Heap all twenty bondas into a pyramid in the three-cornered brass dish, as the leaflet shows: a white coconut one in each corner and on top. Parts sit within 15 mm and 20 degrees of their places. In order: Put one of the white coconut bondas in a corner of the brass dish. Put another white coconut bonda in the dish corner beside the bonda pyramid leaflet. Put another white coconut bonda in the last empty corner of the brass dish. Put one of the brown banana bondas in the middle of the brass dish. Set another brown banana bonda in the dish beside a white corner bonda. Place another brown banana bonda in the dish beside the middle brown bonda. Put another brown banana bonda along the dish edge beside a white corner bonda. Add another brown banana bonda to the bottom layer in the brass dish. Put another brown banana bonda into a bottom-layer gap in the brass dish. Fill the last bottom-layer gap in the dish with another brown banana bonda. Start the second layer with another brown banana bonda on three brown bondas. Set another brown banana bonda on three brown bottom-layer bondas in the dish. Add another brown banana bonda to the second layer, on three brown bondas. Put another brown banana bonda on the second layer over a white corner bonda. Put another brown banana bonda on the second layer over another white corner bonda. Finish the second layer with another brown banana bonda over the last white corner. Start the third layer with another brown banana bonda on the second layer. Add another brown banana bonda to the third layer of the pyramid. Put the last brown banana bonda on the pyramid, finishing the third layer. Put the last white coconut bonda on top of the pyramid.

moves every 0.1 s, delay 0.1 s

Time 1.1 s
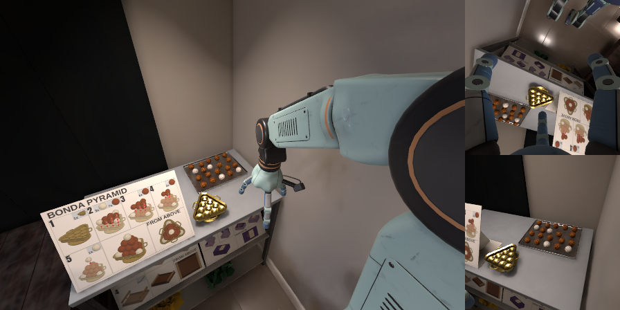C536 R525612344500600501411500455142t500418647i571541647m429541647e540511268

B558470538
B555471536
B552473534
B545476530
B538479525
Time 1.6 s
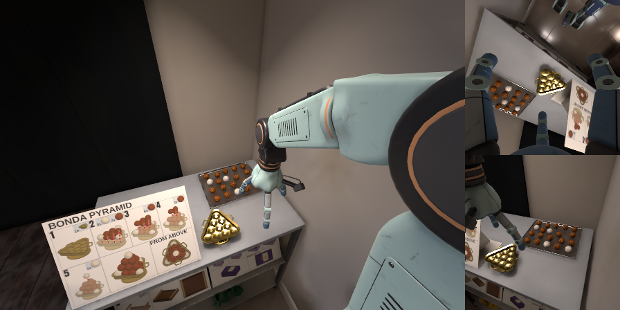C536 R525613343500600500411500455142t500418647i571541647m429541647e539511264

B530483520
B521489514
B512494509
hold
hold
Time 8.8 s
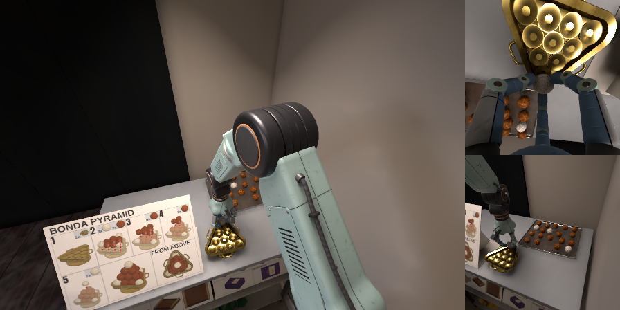C536 R489664362500600500400500504029t500479646i520512646m480512646e515536311

R499509502
R500507501
R500504500
hold
R500500500
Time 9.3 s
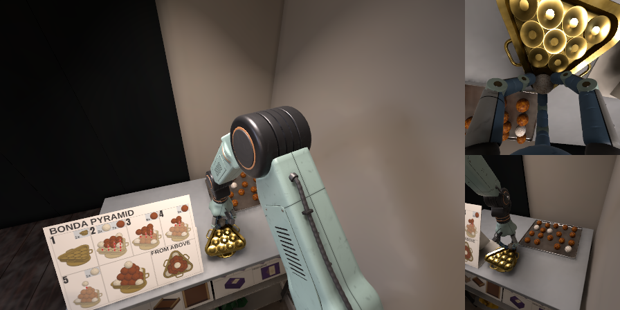C536 R489667362500600500400500504029t500479646i520512646m480512646e515538313

hold
Rt500503499i497497498m504497498
R500501500t500501500i499499500m501499500
R500502500t500499500i501501500m499501500
Rt500497500i503502500m497502500
R500499500t500495500i504503500m495503500
R500491500t500492500i506504500m493504500
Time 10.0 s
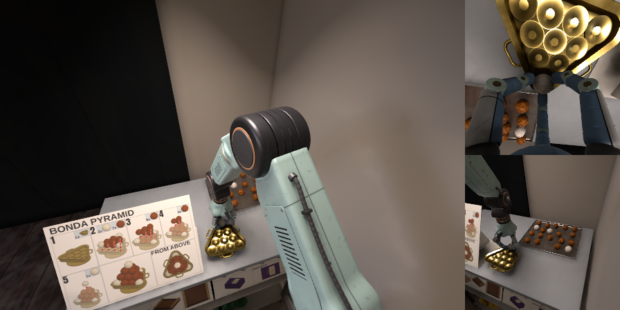C536 R489667362500600500400500504033t500477646i522513646m478513646e515538313

R501484501t500493500i505503500m496502500
R507482505
R515483512500499500500
R525488521500497500500i501500501m499500501
R534493529501496500500
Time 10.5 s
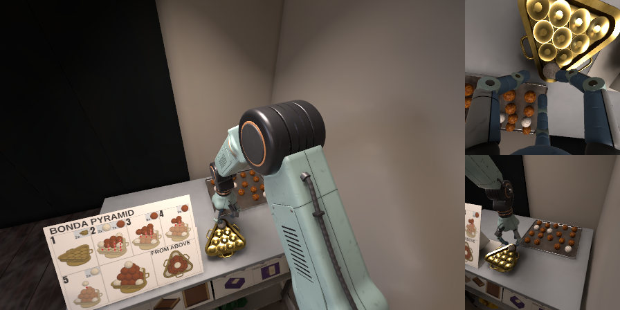C536 R493659366500600500400500502046t500469646i527516646m473515646e518534311

R539497532501495500500
R540499534501494500500
R539502533501494499500
R539503533501493499500
R539504532501493500500
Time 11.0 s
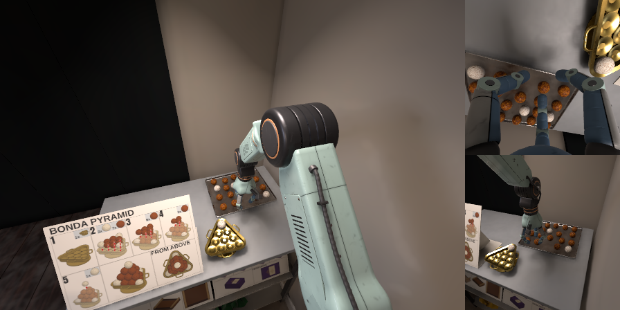C536 R517658385500600502400500490047t500469646i528516647m472516647e529539320

R540505533501494500500
R539507533502494499500
R538508532502495499500
R535510530501496500500
R530512525
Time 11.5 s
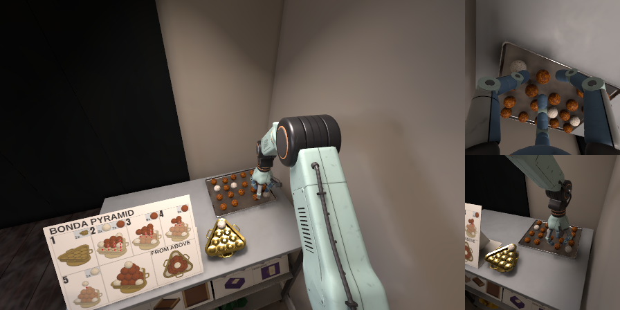C536 R538662403499600503402500480047t500469646i528516647m472516647e539549331

R521514518501499499500
R512513511
R505507505
R501502501
hold
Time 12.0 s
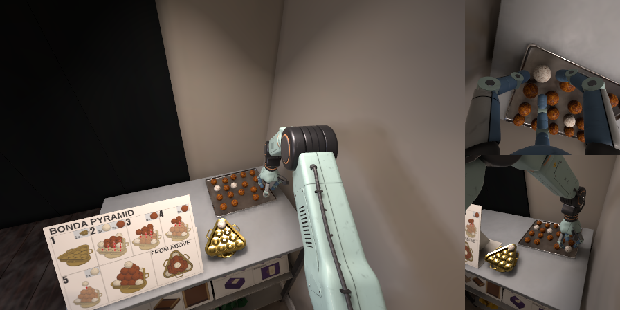C536 R545667408500600504402501479047t500469646i528516647m472516647e543556335

hold
R500511501t500504501i495497500m505497500
R501521502
R501521502i495497500m505497500
R500513501t500506500i495497500m505497500
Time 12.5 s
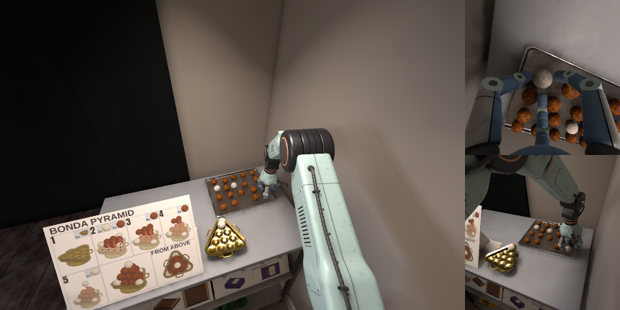C536 R545674409500600504402501479038t500473647i523514647m477513647e543560337

R500506499t500506500i495497500m505497500
Rt500506500i495497500m505497500
Rt500502499i498499499m503499499
R500501500t500505498i494496497m507496497
Rt500506497i492495496m509495496
R500499500
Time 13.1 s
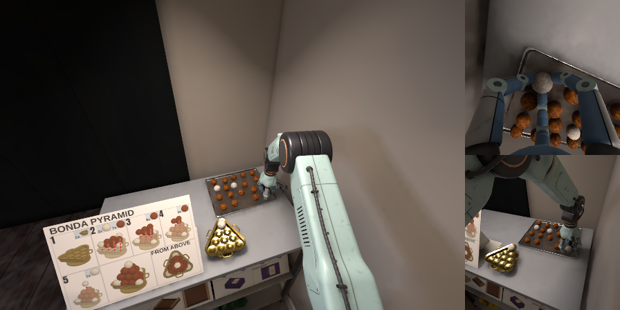C536 R545676409500600504402501479031t500477647i520512647m480511647e543561338

R500494500
R498489499m507496497
R492486491
R485484482
R477484473
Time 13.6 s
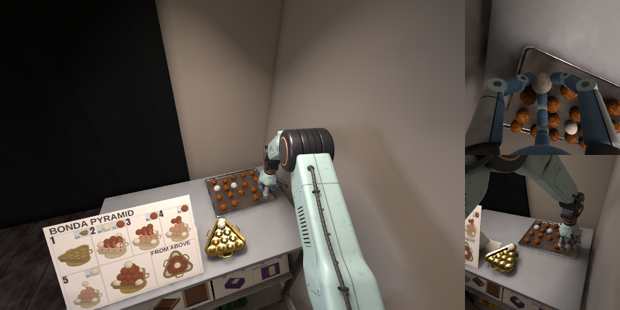C536 R543671406500600504402501479029t500477647i519511646m480511647e541554334

R470487467499500500500
R468490464
R467492463499501500500
R467492463
R467493463
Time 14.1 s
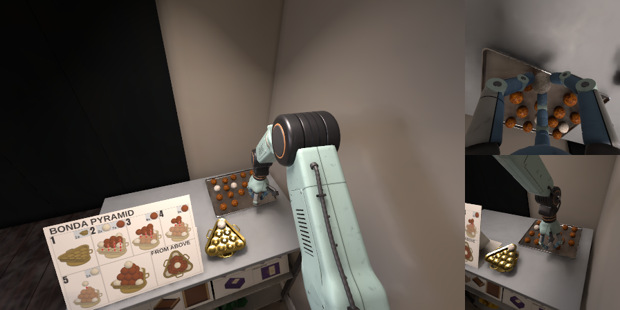C536 R526664387501600504402501480029t500477646i519511646m480511647e532540322

R467494462498500501500
R467495462
R466496462499501500500
R466496462499501500500
R466496462
